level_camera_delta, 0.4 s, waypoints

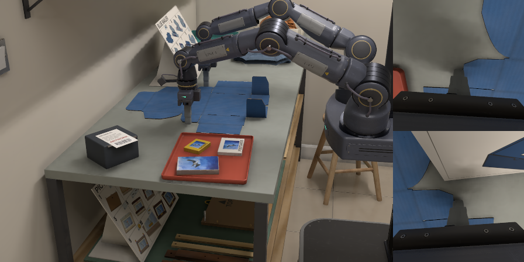R 26 698 2074, 1 100 1, 18 -1 98, 0. L -45 697 1678, 0 100 -1, 17 1 98, 0. Base. Camera 1540, -1 40 92, 100 2 0

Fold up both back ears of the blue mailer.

R498470487499500500501 L502470513501500500500 B500500500
